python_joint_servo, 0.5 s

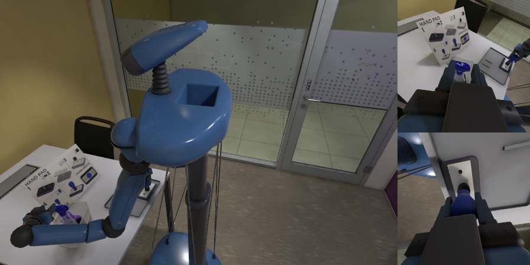R joints 5 -25 113 0 -88 -87, 277 -234 99, 0 0 -100, 99 -15 0, 46. L joints 29 17 96 70 -106 -71, 543 245 376, 33 -85 -41, -93 -37 0, 36. Torso joints 801. Base. Camera -252 834 1281, 13 -82 -56, -99 -16 0
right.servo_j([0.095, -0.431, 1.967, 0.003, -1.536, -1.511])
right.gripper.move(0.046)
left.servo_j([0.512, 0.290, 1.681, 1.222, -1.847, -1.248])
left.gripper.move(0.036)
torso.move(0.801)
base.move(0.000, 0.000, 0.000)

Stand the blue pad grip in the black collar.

right.servo_j([0.094, -0.425, 1.929, 0.003, -1.504, -1.510])
right.gripper.move(0.036)
